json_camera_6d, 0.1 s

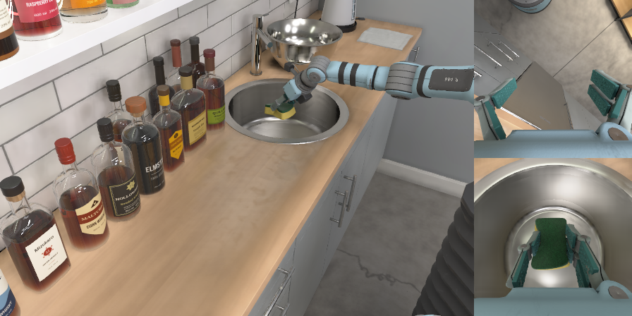R 147 -180 1425, -38 32 87, 80 -36 48, 44. L 191 379 557, 0 80 60, 26 58 -77, 120. Camera 1601, 0 -80 -60
{"right": {"position": [0.147, -0.180, 1.425], "rotation": [-0.466, -0.877, 0.117, 0.798, -0.359, 0.484], "gripper": 0.044}, "left": {"position": [0.191, 0.379, 0.557], "rotation": [0.965, -0.154, 0.213, 0.263, 0.579, -0.772], "gripper": 0.120}}

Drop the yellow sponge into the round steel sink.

{"right": {"position": [0.146, -0.160, 1.441], "rotation": [-0.466, -0.877, 0.116, 0.798, -0.360, 0.484], "gripper": 0.043}, "left": {"position": [0.190, 0.400, 0.573], "rotation": [0.965, -0.155, 0.213, 0.263, 0.578, -0.772], "gripper": 0.120}}
